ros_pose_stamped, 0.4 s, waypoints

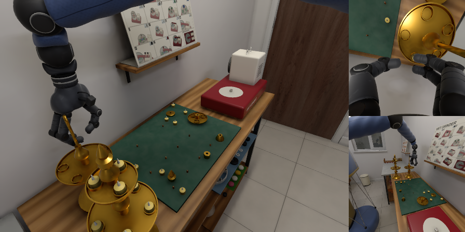R 932 -30 990, 1 6 -100, -12 99 6, 26, tips 0 -25 159, 15 23 160, -15 24 160. Base. Camera 421 186 1373, 47 -67 -57, -84 -55 -5
pose: {position: {x: 0.9322, y: -0.0298, z: 0.9901}, orientation: {x: -0.060, y: 0.998, z: 0.031, w: 0.008}}
gripper: {position: 0.0260}
thumb: {thumb_x: 0.0000, thumb_y: -0.0249, thumb_z: 0.1587}
index: {index_x: 0.0152, index_y: 0.0235, index_z: 0.1602}
middle: {middle_x: -0.0152, middle_y: 0.0236, middle_z: 0.1598}
base: {forward: 0.0000, left: 0.0000, turn_left: 0.000}

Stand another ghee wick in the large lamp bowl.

pose: {position: {x: 0.8502, y: -0.1426, z: 0.9306}, orientation: {x: -0.165, y: 0.986, z: 0.018, w: 0.005}}
gripper: {position: 0.0257}
thumb: {thumb_x: 0.0000, thumb_y: -0.0249, thumb_z: 0.1582}
index: {index_x: 0.0152, index_y: 0.0230, index_z: 0.1605}
middle: {middle_x: -0.0152, middle_y: 0.0237, middle_z: 0.1597}
base: {forward: 0.0000, left: 0.0000, turn_left: 0.001}
